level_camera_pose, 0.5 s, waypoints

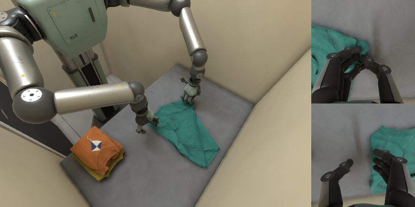R -52 720 348, 13 99 -3, 68 -7 73, 49, tips 0 -34 145, 23 33 147, 0 33 146, -23 33 147. L 201 753 543, 1 100 -6, 84 3 54, 0, tips 0 2 143, 23 -15 144, 0 -14 148, -23 6 144. Base. Camera 785, -1 82 57, 100 2 0
R487680337513599497568493573049t500500500i500500500m500500500r500500500 L550688386501600494584503554000t500500500i500500500m500500500r500500500 B500500500

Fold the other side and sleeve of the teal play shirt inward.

R489676325516599498568491573050 L549686386501600494583502556000t500489494i500499500m500512496r500501499
